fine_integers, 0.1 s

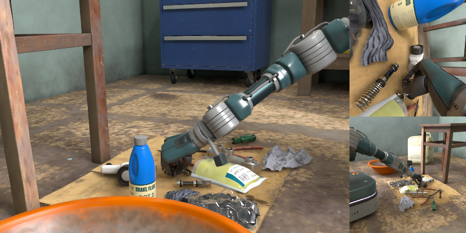R 708 -28 24, 22 -54 -81, 93 37 0, 3, tips 15 34 124, 16 59 125, 6 44 70, -10 40 61, -21 40 55. Camera 494 936 424, 21 -95 -24, -98 -21 -2
70840,-2840,2356,14551,21415,-4638,270,1537,3391,12370,1566,5926,12516,642,4395,6961,-983,4015,6129,-2096,4009,5532

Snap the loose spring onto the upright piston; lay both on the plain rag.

70839,-2836,2348,14552,21417,-4637,0,1705,4951,11820,1845,4362,11937,639,4389,6759,-986,4014,5925,-2094,4004,5357
